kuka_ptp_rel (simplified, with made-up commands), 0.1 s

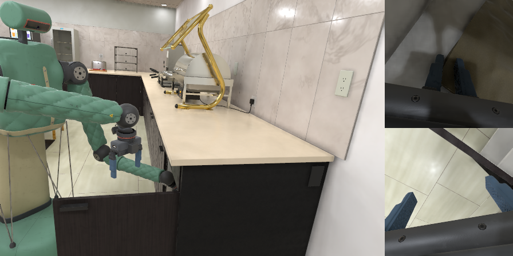R joints 96 27 -106 94 94 -77 66, 807 -28 830, 0 0 -100, 0 100 0, 110. L joints 6 13 6 82 -31 -55 -112, 754 573 417, 47 63 -62, 84 -52 11, 18. Torso joints 567. Camera 1428 -616 1248, -49 83 -28, 85 52 8

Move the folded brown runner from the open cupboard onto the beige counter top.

L: PTP_REL {A1 0.15, A2 -0.01, A3 -0.14, A4 -0.15, A5 0.02, A6 0.02, A7 -0.10}
L: GRIP(9.4)
